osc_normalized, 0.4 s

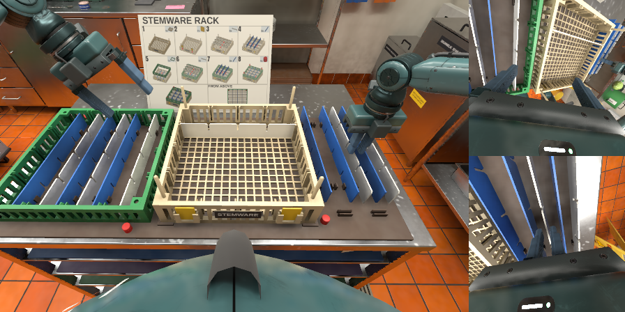R 519 -315 75, 0 0 -100, -1 -100 0, 15. L 524 230 219, 0 -50 -86, 0 -86 50, 110. Base. Head 0 48. Camera 108 0 504, 67 0 -74, 0 -100 0

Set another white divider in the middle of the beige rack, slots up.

[-0.002, -0.003, -0.120, 0.000, 0.000, 0.000, 0.73, 0.000, 0.000, 0.000, 0.000, 0.000, 0.000, -1.00, 0.000, 0.000, 0.000, 0.000, 0.000]
